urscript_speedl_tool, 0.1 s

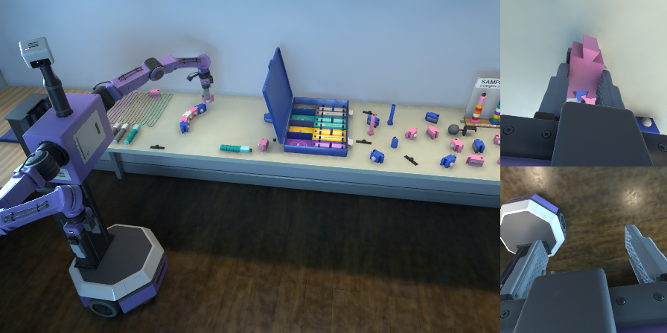R -597 1048 873, 0 100 0, -18 0 -98, 94. L -313 1198 2074, 0 100 0, 22 0 -98, 34. Base. Camera 1298, -3 65 76, 100 5 0

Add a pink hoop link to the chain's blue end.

speedl(in_tool([0.000, 0.000, 0.000, 0.00, 0.00, 0.00]), a=5) # right
rq_move(0) # right
speedl(in_tool([-0.002, -0.001, 0.093, 0.00, 0.00, 0.00]), a=5) # left
rq_move(188) # left
set_base([0.000, 0.000, 0.00])
